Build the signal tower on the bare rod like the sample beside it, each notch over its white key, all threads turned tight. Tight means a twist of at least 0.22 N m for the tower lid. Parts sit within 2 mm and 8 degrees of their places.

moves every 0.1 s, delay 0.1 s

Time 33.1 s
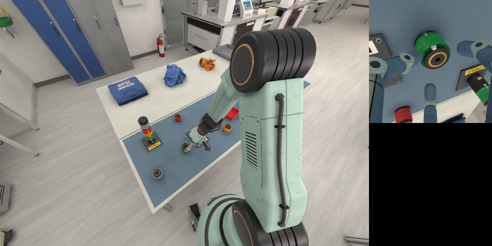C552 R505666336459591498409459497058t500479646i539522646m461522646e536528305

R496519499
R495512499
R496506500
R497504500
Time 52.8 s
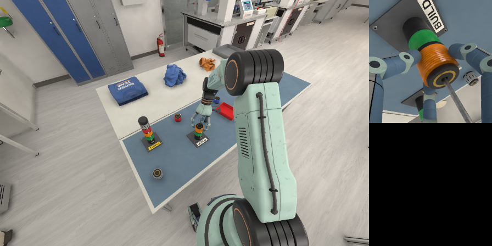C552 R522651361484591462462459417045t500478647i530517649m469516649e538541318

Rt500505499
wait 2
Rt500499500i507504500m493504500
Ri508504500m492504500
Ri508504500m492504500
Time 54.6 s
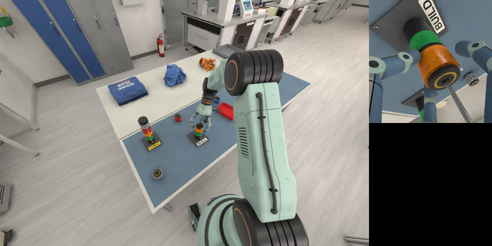C552 R522652361484591462461459417056t500472647i535520648m465519648e538541318

R503486507t500489499
R504481509t500501501
R503474512t500505501
R502470517
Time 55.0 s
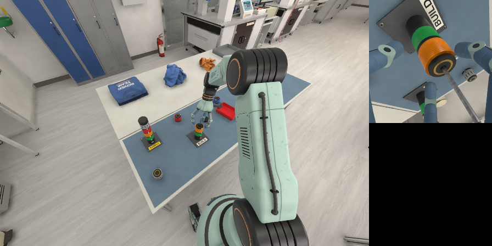C552 R523644364484591462461459417070t500456646i536521646m464521647e539540317

R496471524
R488477529500499500500
R476492532504496500500
R465506533509494499500
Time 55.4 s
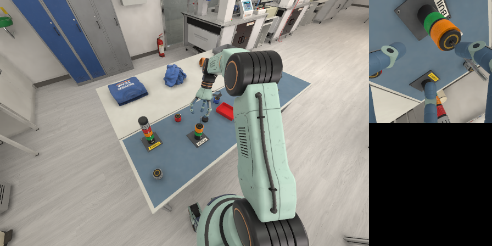C552 R519633375485592463463460416068t500458646i536521646m464521647e538542319

R458513532514491498500
R454516529516488498500
R450520526517487497500
R449523522517487496500
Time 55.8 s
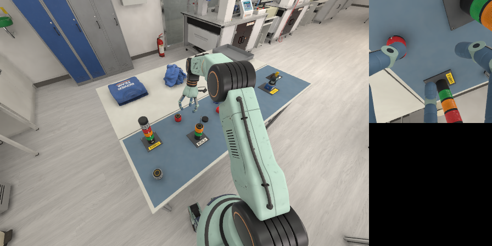C552 R501639389492598480475479405068t500458646i536521646m464521647e529550323

R458527516514489496500
R469530512511491497500
R483526508507495498500
R493519503504498499500
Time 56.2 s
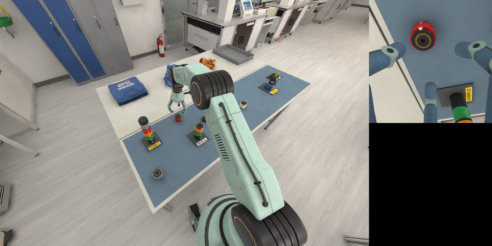C552 R485650396499600497489497401068t500458646i536521646m463521647e517557323

R498510500
hold
hold
R500500501
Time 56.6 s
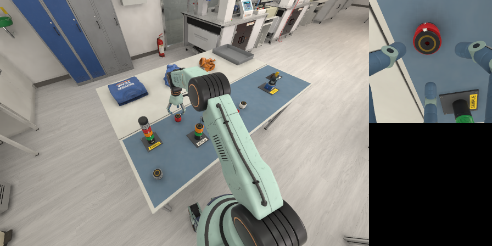C552 R484654397500600499490499400068t500458646i536521646m463521647e516559324

hold
R500500500
R500500500
R500504501
R501509502
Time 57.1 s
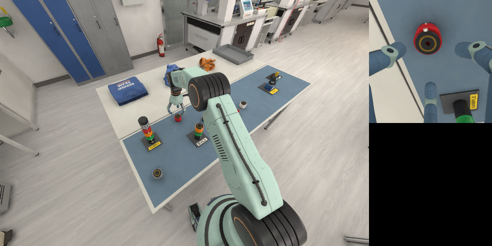C552 R484654397500600499490499400068t500458646i536521646m463521647e516559324

R502517504
R502524504501500500500
R501531503
R500531501
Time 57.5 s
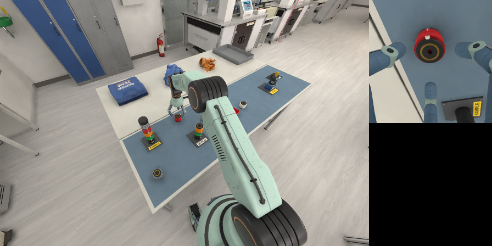C552 R485661398500600500490500400068t500458646i536521646m463521647e515564326

R500525500
R500517500
R500510500
R500506500
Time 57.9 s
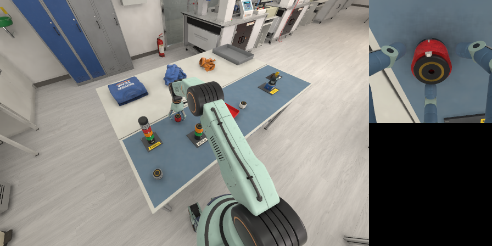C552 R485672399500600500490500400068t500458646i536521646m463521647e515570328

R500502500
hold
hold
Rt500512500i490494500m510494500
hold
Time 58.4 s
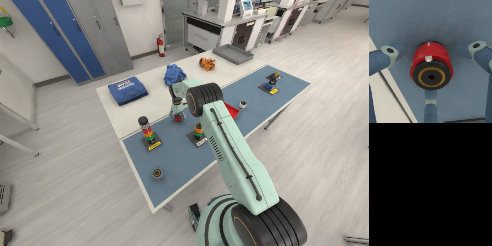C552 R485673399500600500490500400068t500458646i536521646m463521647e514571328

Rt500512500i490494500m511494500
Rt500504500i496498500m504498500
Rt500504499i494497498m506496498
Rt500510496i486492494m514492494
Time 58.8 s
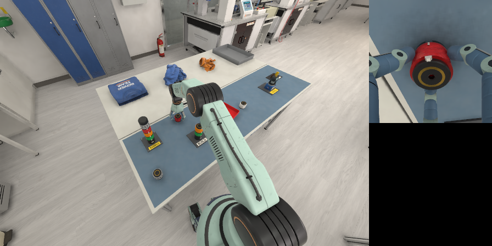C552 R485673399500600500490500400047t500470647i528516647m472516647e514571328

Rt500516494i479488491m521488490
Ri480489491
hold
Ri481490492
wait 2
R500494500
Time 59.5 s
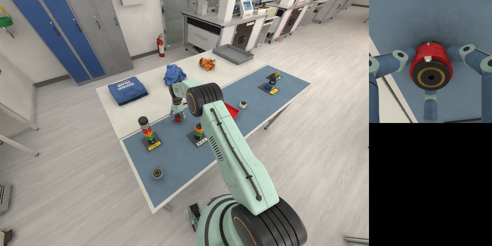C552 R485673399500600500490500400044t500471646i527515646m473515646e514571328

R501485499
R504471495500504500500
R508459491500509500500
R513451485500517499500
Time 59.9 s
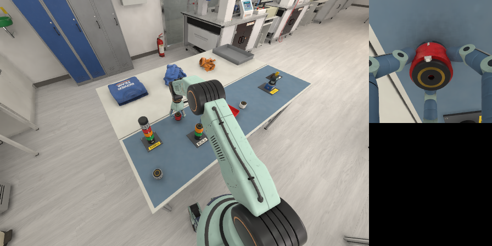C552 R486667398500600500488500401044t500471646i527515646m473515646e516565326

R517449479500524499500
R519449476499529500500
R520450475499532500500
R521450475499533499500
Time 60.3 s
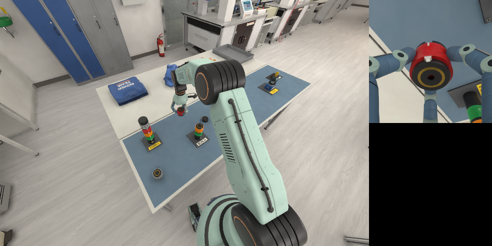C552 R492645389500600501456501410044t500471646i527515646m473515646e521545317

R521449475499534499500
R521451475499534499500
R523451474499535499500
R525454472499533499500
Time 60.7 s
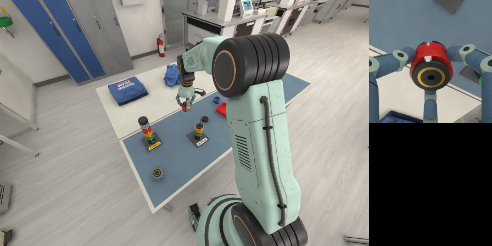C552 R502623378500600500418500443044t500471646i527515646m473515646e528528303

R527458470499530500500
R528465470499526500500
R527473472499522499500
R521482478499516499500
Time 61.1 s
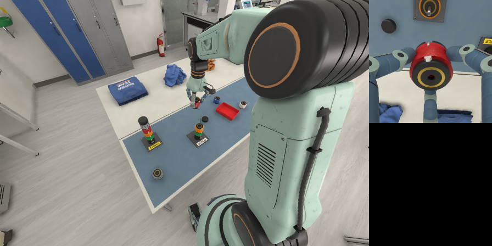C552 R513606365500600500401500485044t500471646i527515646m473515646e536516287

R514489485499509499500
R507495493500504500500
R503499498500501500500
hold
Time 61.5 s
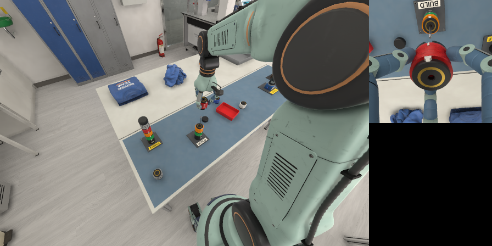C552 R520600358500600500400500501044t500471646i527515646m473515646e539512279

hold
R499504501
R500510500
R501519500
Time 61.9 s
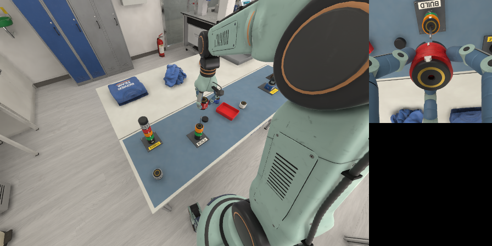C552 R520601358501600500400501501044t500471646i527515646m473515646e539512279

R501525500
R500529500499500500500
R500529500
R501523500i480491492m519490492
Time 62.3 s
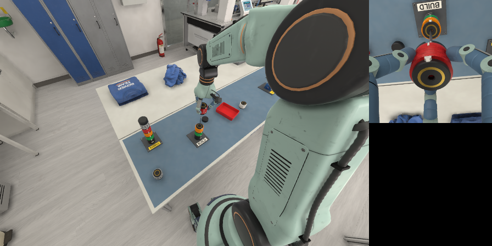C552 R520611358501600499400501501044t500471646i527515646m473515646e538514282

R501517499
R500512499
R500512500
R500516500
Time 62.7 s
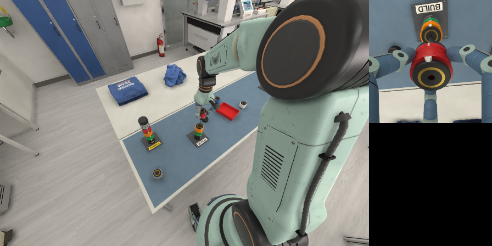C552 R520619358501600499400501501044t500471646i526515646m473515646e537515286

R500521500
R500525500
R500528499
R500529499
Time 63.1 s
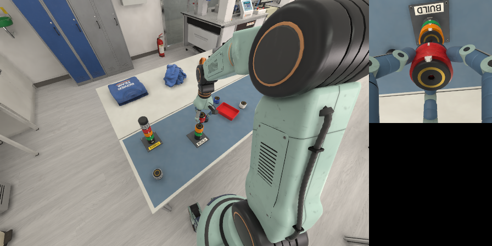C552 R521628358501600499400501501044t500471646i526515646m473515646e536517290

R500526500
R500520500
R500514500
R500508499
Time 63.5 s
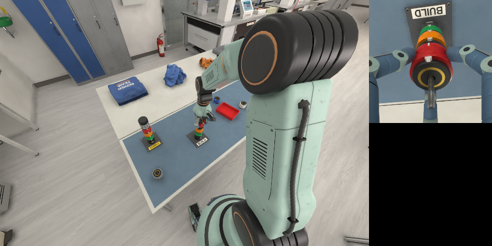C552 R521639358501600499400501501044t500471646i526515646m473515646e535521295

R500504500
hold
hold
Rt500511496i485493495m515493495
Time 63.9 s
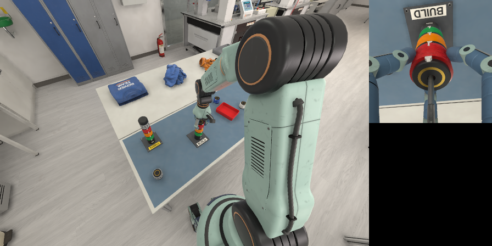C552 R520642358501600499400501501044t500471646i526515646m473515646e535522297

Rt500504499i495497499m505497499
Rt500499500i501500500m499500500
Rt500497500i502501500m497501500
Rt500495500i504503500m496502500
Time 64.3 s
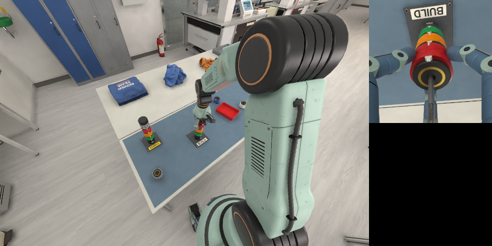C552 R521642358501600499400501501046t500470646i528516646m472516646e535522297

Rt500493500i505503500m495503500
Ri504502500m497502500
Rt500497500i502501500
hold
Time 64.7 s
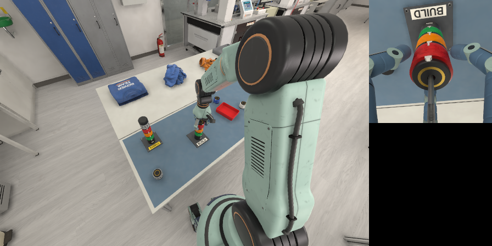C552 R521642358501600499400501501058t500463646i532518646m468518647e535522297

hold
R500495500t500495500i504502500m496503500
R500489500
R500483500t500496500
R500478500
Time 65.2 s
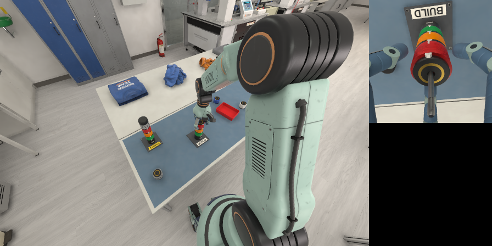C552 R521639358501600499400501501065t500459646i535520646m465520646e535521295

R498471498
R496467494
R492468486500496500500
R487473478500490500500
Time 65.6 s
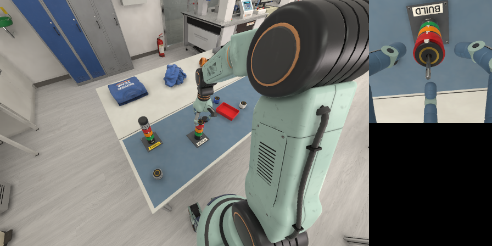C552 R520627357501600499400501501068t500458646i536521646m464521646e536517288

R481486469499482500500
R476498462499474500500
R472509458500466501500
R468514455499459501500
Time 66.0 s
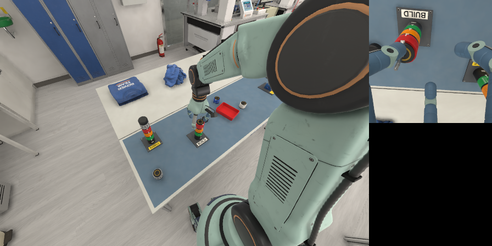C552 R512621344501600499403501475068t500458646i536521646m464521646e537511277

R465516456499456501500
R462517458499453501500
R460518461499452501500
R457519463499451501500
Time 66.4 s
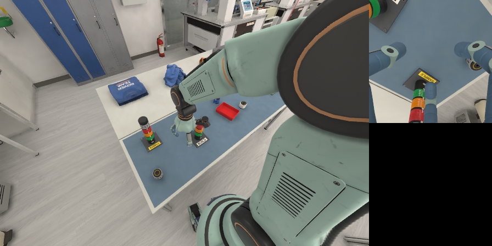C552 R497628325501600500439501421068t500458646i536521646m464521646e534510271

R456520466499452501500
R455521467499454501500
R456524468499456501500
R458527469499459501500
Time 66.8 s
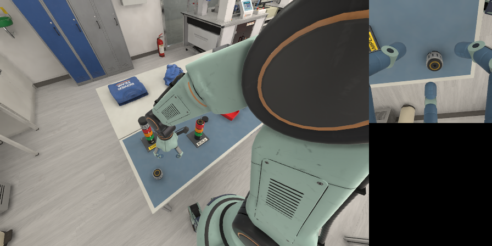C552 R478636309501600500507500400068t500458646i536521646m464521646e525512273

R464530474500465501500
R472532480500472501500
R483527489499483501500
R492520496499492501500
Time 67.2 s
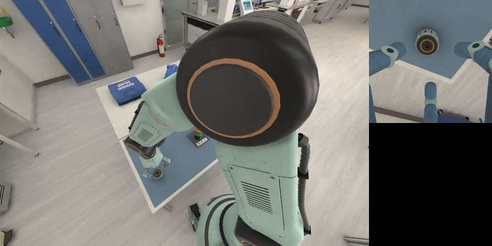C552 R463649297501600501558500418068t500458646i536521646m464521646e510518275

R498511499
hold
hold
hold
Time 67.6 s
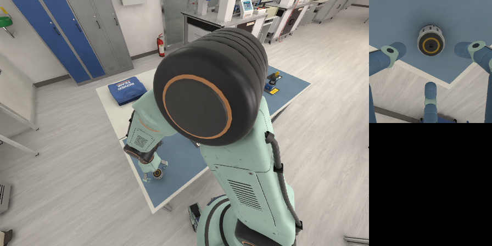C552 R461654296501600500563500423068t500458646i536521646m464521646e506521277

R500504501
R500510501
R500518500500500501500
R501525500
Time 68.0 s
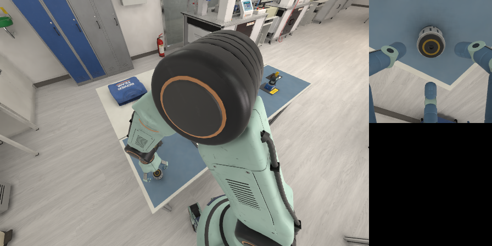C552 R461656296501600500563500422068t500458646i536521646m464521646e505522278

R501530500
R500532500
R500526500
R500517500
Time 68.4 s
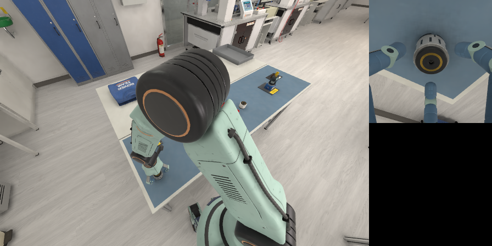C552 R461669296500600500563500422068t500458646i536521646m464521646e497529282

R500510500
R500506500
hold
hold
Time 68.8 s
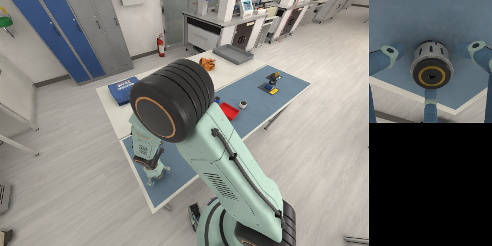C552 R461674296500600500563500422068t500458646i536521646m464521646e494533284

hold
Rt500512500i490495500m510494500
hold
Rt500512500i490494500m510494500
Rt500504500i496498500m504498500
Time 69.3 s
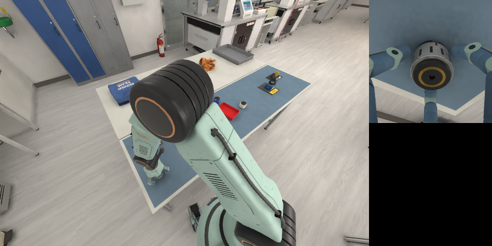C552 R461674296500600500563500422053t500466647i530517647m470518647e494533284

Rt500504499i494497498m506497498
Rt500510496i486492494m514492494
Rt500515494i480488491m520488491
hold
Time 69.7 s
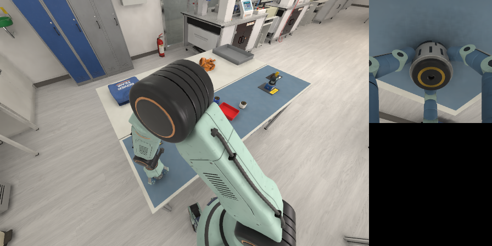C552 R461674296500600500563500422044t500471646i527515646m473515646e494533284

Ri481489492m519489492
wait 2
R501492501
R502482503500501500500
R508470509500504500500
R517460518500509500500
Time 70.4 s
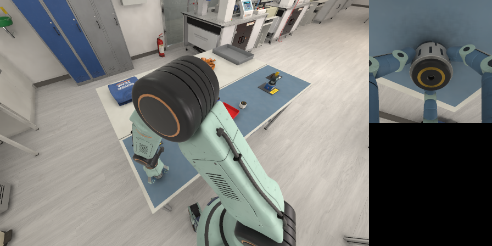C552 R461670297500600500563500422044t500471646i527515646m474515646e496531283

R525456527500517500500
R531458533500525500500
R533460536500530499500
R534461536500533499500
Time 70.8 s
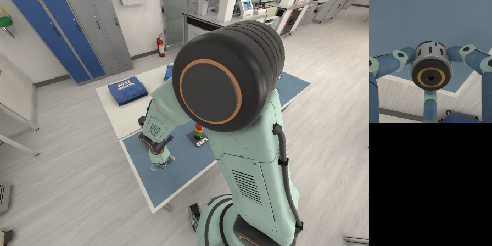C552 R471653308499600500542501409044t500471646i526515646m474515646e513520281

R534461537500536499500
R534461536500537499500
R534460535500538499500
R533459534500538499500
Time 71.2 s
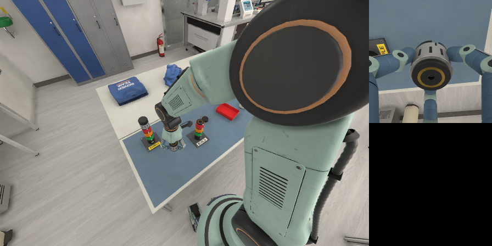C552 R486635323499600500490500400044t500471646i526515646m474515646e528513277

R533459535500537499500
R534459535500537498500
R536461536500536498500
R536464537500533499500
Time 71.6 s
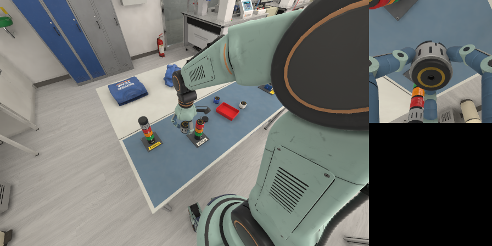C552 R501617338499600500438499421044t500471646i526515646m474515646e536510273

R535470535500528499500
R532475533500524499500
R526482526500517499500
R518489518501511499500
